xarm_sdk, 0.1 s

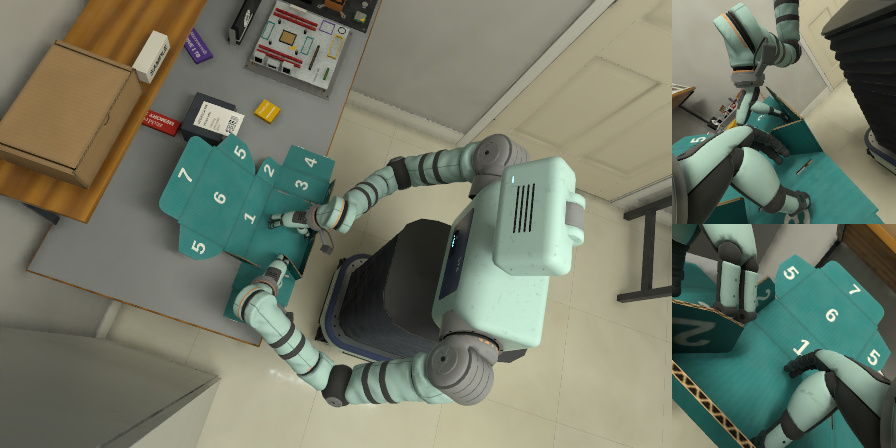R 470 -3 833, 4 7 -100, 100 4 4, 81, tips 13 -11 102, 18 89 104, 4 90 105. L 454 127 855, -6 -6 -100, 0 100 -6, 48, tips 12 -9 105, 18 -69 105, 3 -70 106. Base. Camera 451 331 1961, -8 -33 -94, -94 -29 19
right.set_servo_cartesian([469.8, -2.8, 833.1, 177.5, -4.1, 92.5])
right.set_gripper_position(850)
right.move_thumb(13.0, -11.0, 102.1)
right.move_index(17.8, 89.0, 104.0)
right.move_middle(3.6, 89.6, 105.2)
left.set_servo_cartesian([454.0, 127.3, 855.1, -176.5, -3.7, 179.5])
left.set_gripper_position(505)
left.move_thumb(12.5, -8.8, 104.5)
left.move_index(18.2, -69.0, 105.3)
left.move_middle(2.9, -69.6, 105.8)
base.move(0.0, 0.0, 0.0)

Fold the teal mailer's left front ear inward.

right.set_servo_cartesian([471.4, -3.4, 822.3, 177.3, -4.3, 92.4])
right.set_gripper_position(767)
right.move_thumb(14.6, -5.7, 103.1)
right.move_index(17.9, 88.8, 104.7)
right.move_middle(3.6, 90.0, 106.0)
left.set_servo_cartesian([442.1, 106.7, 851.7, -177.6, -6.3, 179.6])
left.set_gripper_position(508)
left.move_thumb(13.0, -8.4, 104.7)
left.move_index(17.8, -69.8, 105.3)
left.move_middle(3.5, -70.0, 105.1)
base.move(0.0, -0.1, 0.0)
